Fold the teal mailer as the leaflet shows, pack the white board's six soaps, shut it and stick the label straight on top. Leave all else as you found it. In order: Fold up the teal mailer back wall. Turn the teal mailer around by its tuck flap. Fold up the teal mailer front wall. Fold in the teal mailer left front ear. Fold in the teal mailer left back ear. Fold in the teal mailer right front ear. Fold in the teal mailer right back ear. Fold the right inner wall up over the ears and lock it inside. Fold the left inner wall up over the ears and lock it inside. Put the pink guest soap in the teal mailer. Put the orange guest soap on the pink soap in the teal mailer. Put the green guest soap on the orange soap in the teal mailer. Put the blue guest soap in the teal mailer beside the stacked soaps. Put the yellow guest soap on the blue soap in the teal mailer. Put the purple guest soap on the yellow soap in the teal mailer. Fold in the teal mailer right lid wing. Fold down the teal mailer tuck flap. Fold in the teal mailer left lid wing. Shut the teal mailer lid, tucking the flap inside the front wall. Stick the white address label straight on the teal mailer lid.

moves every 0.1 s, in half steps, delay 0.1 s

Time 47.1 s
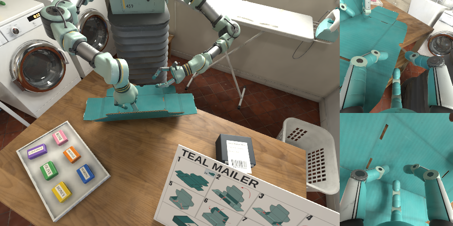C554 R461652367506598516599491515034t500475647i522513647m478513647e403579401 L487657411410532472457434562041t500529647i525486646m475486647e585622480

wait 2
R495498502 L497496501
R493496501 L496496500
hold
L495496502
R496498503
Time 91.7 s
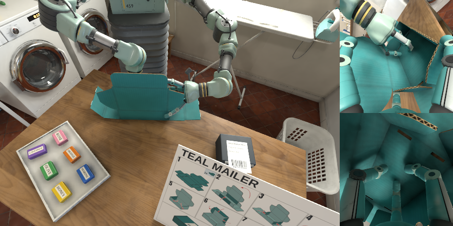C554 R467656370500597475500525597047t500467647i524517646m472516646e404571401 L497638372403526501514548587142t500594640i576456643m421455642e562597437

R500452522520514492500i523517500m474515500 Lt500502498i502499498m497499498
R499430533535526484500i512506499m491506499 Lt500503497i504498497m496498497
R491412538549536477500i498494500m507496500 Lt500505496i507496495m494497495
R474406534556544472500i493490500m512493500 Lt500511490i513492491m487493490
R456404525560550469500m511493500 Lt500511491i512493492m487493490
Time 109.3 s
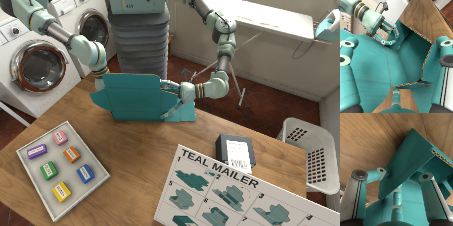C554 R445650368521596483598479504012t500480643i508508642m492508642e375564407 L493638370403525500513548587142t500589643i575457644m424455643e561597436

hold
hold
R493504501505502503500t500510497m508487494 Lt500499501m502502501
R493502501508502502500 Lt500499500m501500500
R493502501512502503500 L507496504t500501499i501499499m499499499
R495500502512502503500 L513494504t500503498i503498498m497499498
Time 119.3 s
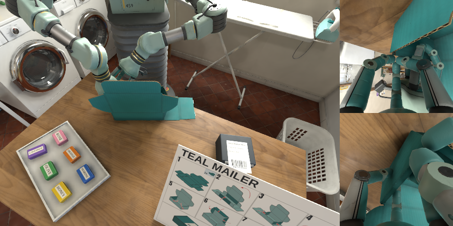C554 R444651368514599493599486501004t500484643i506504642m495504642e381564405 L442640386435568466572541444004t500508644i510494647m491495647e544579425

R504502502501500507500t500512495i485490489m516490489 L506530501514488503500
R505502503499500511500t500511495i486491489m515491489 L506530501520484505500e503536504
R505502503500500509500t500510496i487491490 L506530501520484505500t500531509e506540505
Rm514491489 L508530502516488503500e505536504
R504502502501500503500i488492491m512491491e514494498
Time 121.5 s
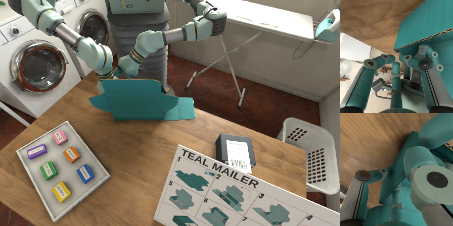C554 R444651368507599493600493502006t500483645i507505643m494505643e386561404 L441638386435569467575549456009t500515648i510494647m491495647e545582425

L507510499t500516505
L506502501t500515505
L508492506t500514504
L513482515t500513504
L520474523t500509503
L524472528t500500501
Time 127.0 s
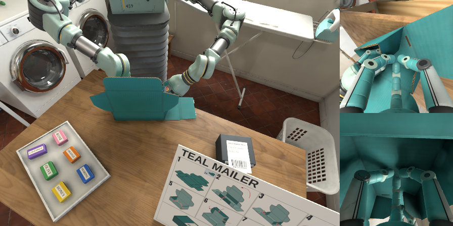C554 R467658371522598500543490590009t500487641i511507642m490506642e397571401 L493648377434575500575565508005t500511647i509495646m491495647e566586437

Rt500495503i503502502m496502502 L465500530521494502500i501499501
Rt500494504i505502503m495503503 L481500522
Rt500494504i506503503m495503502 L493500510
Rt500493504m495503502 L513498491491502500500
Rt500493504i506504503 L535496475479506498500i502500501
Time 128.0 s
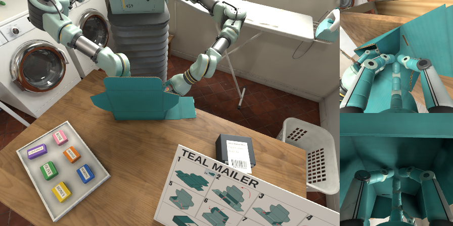C554 R467657372522597500543490590016t500486642i512507643m483510646e397571401 L499647377435576494576565501006t500511647i510494647m491495647e572587442

Rt500493504 L560500465488482507500i499500499
L537500438494474508500
Rm499501500 L512502430497472510500
L485500453496482507500
Rt500493504 L475498483
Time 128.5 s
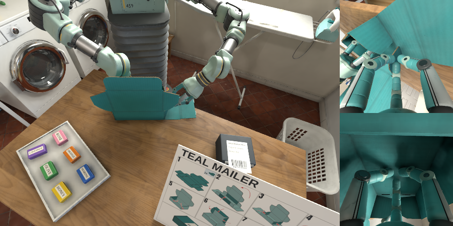C554 R467657372522598500543490590017t500485643i512507643m482511646e397571401 L508648367433571479571570507006t500511647i510494647m491495647e572591443

L479498503
L488496505498500499500
hold
hold
hold
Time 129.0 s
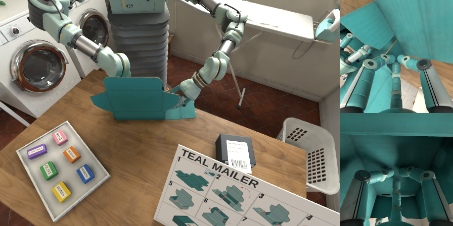C554 R467657372522598500543490590017t500485643i512507643m481511646e397571401 L505648366433570477571570507006t500511647i509494646m491495647e572591443

L478500509492504498500
L455500514481508497500
L437500511475510497500
L435498501472508498500
L438498490474506498500
L445498480478504500500
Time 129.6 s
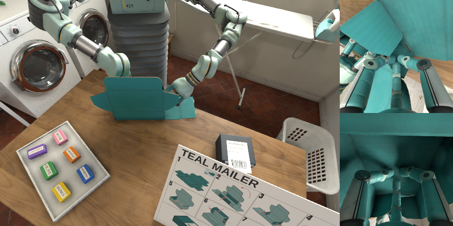C554 R467657372522598500543490590017t500485643i512507643m481511646e397571401 L495648367432567470572569493005t500511647i509495646m491496647e571592443

L457498474480502499500m499498500
L468500473485500499500
L480500481489500499500
L493500492496500500500
L512496512506500501500m498499501
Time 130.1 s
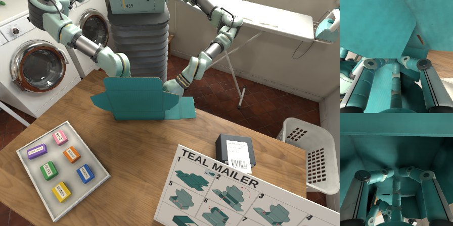C554 R467657372522597500543490590017t500485643i512507643m481511646e397571401 L487648363432564463572567483005t500511647i509495646m492494646e567594440

L532496531517498502500
L551494536524498501500m498500501
L564496529529496501500
L567498513530494502500
L571498501530492503500
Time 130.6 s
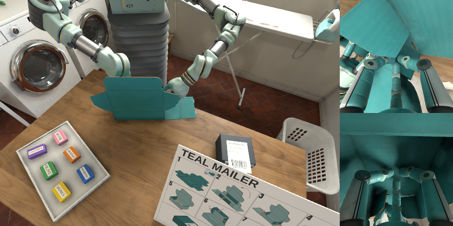C554 R467657372522597500543490590017t500485643i512507643m481511646e397571401 L495648367432567470572569492006t500511647i509495646m490494647e571592443

L577494506525496512500m500501500
L591490520521500521500
L605496536516504530500m501500500
L616506545513504537500
L619520553508502542500
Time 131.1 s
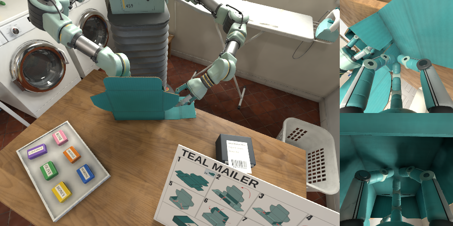C554 R467657372522597500543490590017t500485643i512507643m481511646e397571401 L516647371424562482562578508006t500511647i509495646m490494647e577595450

L617536557505498545500
L604554560498492546500
L588570561491488545500
L551582551485480539500
L513580537482476531500
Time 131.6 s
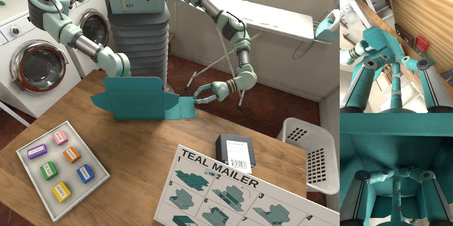C554 R467657372522598500543490590017t500485643i512507643m481511646e397571401 L539657383408533479532594511006t500511647i509495646m491494647e580611460

L490556520488482521500
L490526511494490508500
L495504502
hold
L497498501500500500500
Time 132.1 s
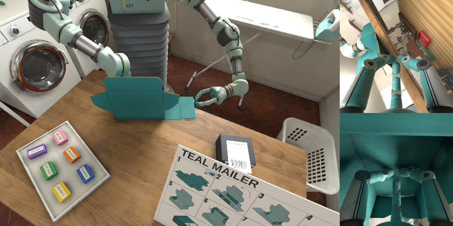C554 R467657372522598500543490590018t500485643i512507643m481511646e397571401 L539666387408521468520598507006t500511647i509495646m491494647e579619465

hold
hold
L479496503500498500500
L460494505500494500500
L449492504
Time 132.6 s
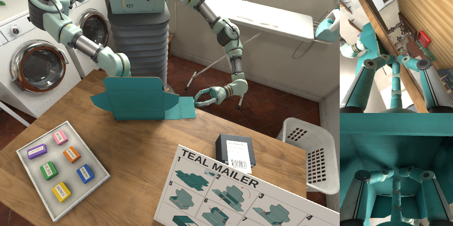C554 R467657372522598500543490590017t500485643i512507643m481511646e397571401 L536666387408521467519598507006t500511647i509495646m491494647e580619467

L454488502
L471478499
L485464499t500502500i503499501m498499500
L494452499m497499500
L493446501t500503500i504498500m495498500
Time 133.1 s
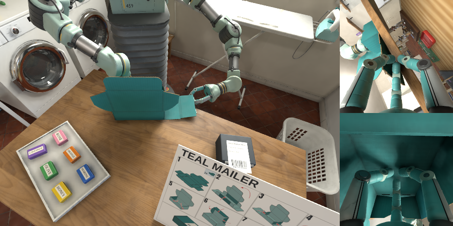C554 R467657372522598500543490590018t500485643i512507643m481511646e397571401 L531661387409521465519598507009t500513647i511494647m490494647e583617471

L489444499500502500500t500504500i503498500m494497500
L482444496500504500500i503498500m496497500
L476444490496508498500t500505500i505496500m496497500
L471446486493510496500i505495500m498498500
L468446480492514498500t500505500i507494500m497498500
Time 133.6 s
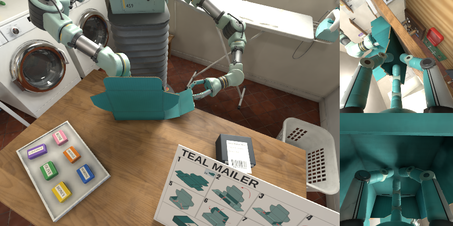C554 R467657372522598500543490590018t500485643i512507643m481511646e397571401 L527649386408521468520598505021t500519647i517492646m483491647e586612470

L462448477492516498500i506494500m497498500
L457452474492516498500t500505500i507493500m496497500
L453458473490516497500t500504500i506494500m496498500
L451464474490516497500t500505500i506493500m495497500
L452468474490516497500
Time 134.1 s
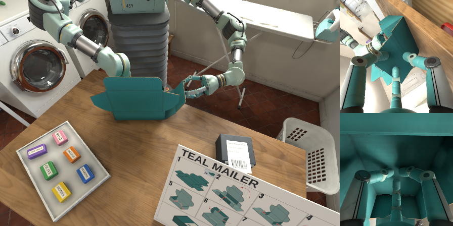C554 R467657372522598500543490590018t500485643i512507643m481511646e397571401 L519640381405520477522598496035t500525647i525486646m479488647e583609463

L464478482i503496501m498499500
L480486490496506498500i501498501
L494496499i500499501
Li498501501
hold
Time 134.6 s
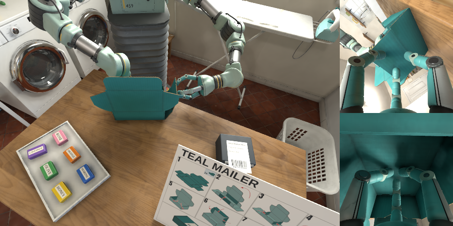C554 R467657372522598500543490590018t500485643i512507643m481511646e397571401 L514637378404521483522597491042t500527647i527483647m476486647e579607456

L496498500t500503500i500501500m497498500
L478490494496506500500
L460484487494512499500t500504500i502499500m496498500
L447482481493516496500t500504500i503498500m497498500
L443486479494514495500t500504500i504498500m497498500
L448492483494510495500t500504500i505497500m496498500
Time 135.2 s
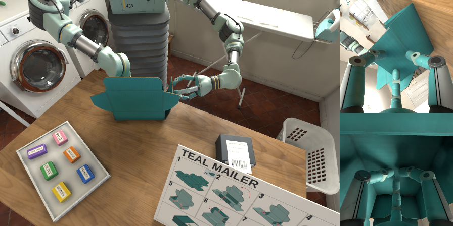C554 R467657372522598500543490590018t500485643i512507643m481511646e397571401 L508635376403521489522597486049t500532647i529483647m472484647e573606450

L452496488495504491500t500504500i504497500
L460498491498498481500t500504500i505496500m496498500e495474482
L463496493500494469500t500504500i505497500m497498500e507454486
L471496495501492461500t500504500i506497500m496497500e511444487
L476498495502492459500t500504500m496498500
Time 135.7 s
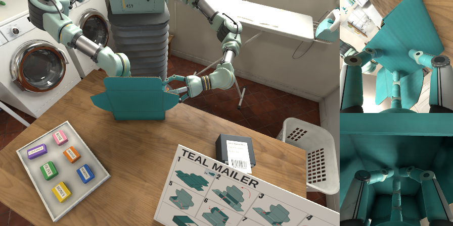C554 R467657372522598500543490590018t500485643i512507643m481511646e397571401 L498635373406534490535592484062t500538647i535480646m467481647e572600446

L478500496502490459500t500504500i506496500m496498500
L478502496503490457500i505496500
L475504497505490453500i503496500
L474506498507490450500
L476508499506490447500
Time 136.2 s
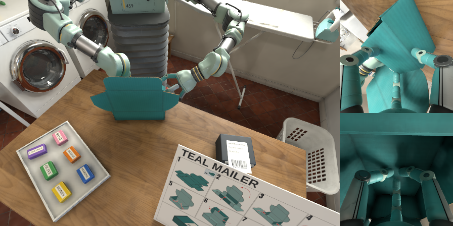C554 R467657372522598500543490590018t500485643i512507643m481511646e397571401 L495636372423562485564576489072t500543647i540477646m463479647e572585442

L480508499505490449500i500499501
L487506500502492463500i499500501
Li498501501
L497502501i497502501
hold
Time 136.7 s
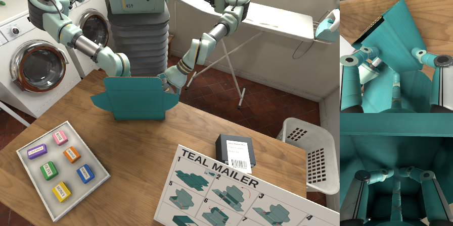C554 R467657372522597500543490590018t500485643i512507643m481511646e397571401 L492638372444581483583556494072t500543647i540476647m463479647e566573437

L500500500500500500500i497503501
Li497503500
Li497503500
R498516508503500499500 L497500501499500497500i497504499
R496516507503500488500 L494504499503498486500i497504499
R495516506504500478500 L487508498505498471500t500499500i498503500m501501500
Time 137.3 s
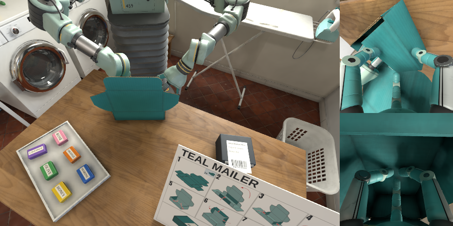C554 R467657372524597500543490589018t500485643i512507643m481511646e396572402 L492638372445582483584554494070t500543647i537478647m463479647e565572436

R494516508505500471500 L484512497506496461500i498503500m501500500
R495516506503498475500 L484516497503494457500t500497500i497503500m502501500
R496516507503498484500 L487520498502492459500t500493498i492504498m508504498
L492522498501494462500t500493499
L496524500502496470500t500493499i493504499m507504499
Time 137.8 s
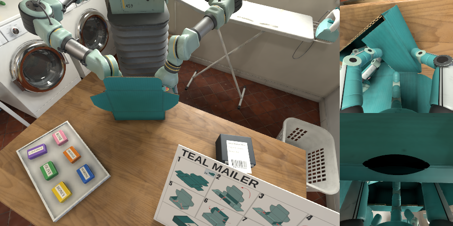C554 R467657372538592501541483590017t500486643i512507643m481511646e387576403 L490641371470594484595530499062t500541646i533480646m468481646e555563431

R503516508503500499500 L498524499500496478500
L501524498500498487500t500492499i494505499m505503499
L504524500t500491499i493505499m506504499
L509524500501500503500t500490498i492506498m507504498
L512524499500502509500t500490498i492507498m507504498
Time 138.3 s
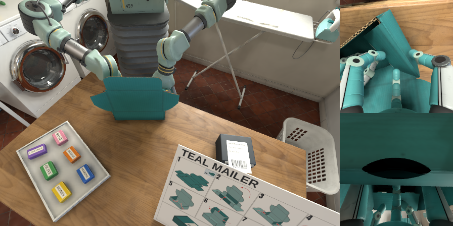C554 R467657372539592500541482589017t500485643i512507643m481511646e386577403 L492646371483597484599517501045t500534646i525483645m477487644e547561427

L512522497499502515500t500489498i491507497m507504498
L512520499498504517500t500490498i491508497m506504498
L510516498498502517500t500490498i491508497m507504498
L510514498498502513500t500489498i492508497m507505498
L507512499500502509500t500490498i492507497m508505497
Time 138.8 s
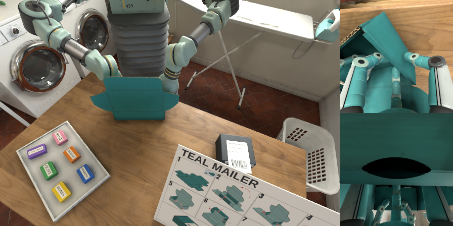C554 R467657372539592500541482589017t500485643i512507643m481511646e386577403 L494649370474595484597526500026t500525644i516488643m484490642e552566429

L505508498500502504500t500490498i492507497m509506496
L503508499500502500500t500491498i491507496m510507495
L504508500501500494500t500490497i490508495m511509494
L504508500501498489500t500490497i489509494m511510494
L505508498502498487500t500488496i488510493m512513492
